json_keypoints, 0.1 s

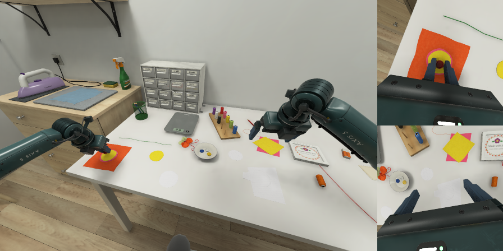R 477 -308 183, 41 -8 -91, -17 -98 1, 110. L 589 346 44, 44 -7 -90, -14 -99 1, 20. Base. Camera 117 -5 499, 82 -5 -58, -6 -100 0
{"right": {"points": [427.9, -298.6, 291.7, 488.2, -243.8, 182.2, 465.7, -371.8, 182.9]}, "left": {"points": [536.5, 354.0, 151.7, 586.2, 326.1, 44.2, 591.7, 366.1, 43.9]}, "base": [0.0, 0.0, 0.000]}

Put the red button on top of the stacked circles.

{"right": {"points": [428.0, -298.6, 291.6, 488.3, -243.8, 182.2, 465.8, -371.9, 182.9]}, "left": {"points": [540.1, 351.8, 139.6, 591.5, 334.0, 32.1, 594.2, 353.8, 32.0]}, "base": [-0.2, -0.1, 0.000]}
